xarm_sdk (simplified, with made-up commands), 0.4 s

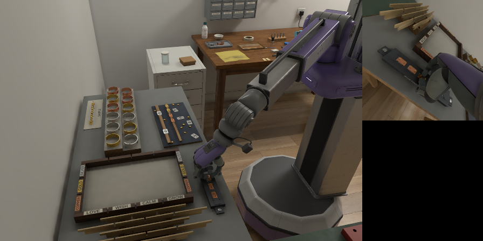R 651 450 9, -9 4 -99, 99 12 -9, 0, tips 18 36 104, 19 57 103, 6 35 80, -9 30 73, -18 31 65. Base. Camera 824 1043 652, -12 -82 -56, -99 15 -1
arm.set_servo_cartesian([651.0, 450.1, 8.7, -174.9, -2.9, 96.5])
arm.set_gripper_position(0)
arm.move_thumb(17.8, 35.7, 103.9)
arm.move_index(19.1, 56.9, 103.3)
arm.move_middle(6.4, 34.5, 80.5)
arm.move_ring(-8.6, 29.7, 72.6)
arm.move_little(-17.7, 31.1, 64.8)
base.move(0.0, 0.0, 0.0)

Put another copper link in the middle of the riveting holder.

arm.set_servo_cartesian([654.4, 448.9, 7.7, -174.9, -2.9, 96.4])
arm.set_gripper_position(5)
arm.move_thumb(17.5, 36.5, 102.6)
arm.move_index(19.5, 54.6, 102.2)
arm.move_middle(6.3, 34.3, 80.6)
arm.move_ring(-8.8, 29.5, 71.4)
arm.move_little(-17.1, 31.8, 65.3)
base.move(0.1, -0.1, 0.0)
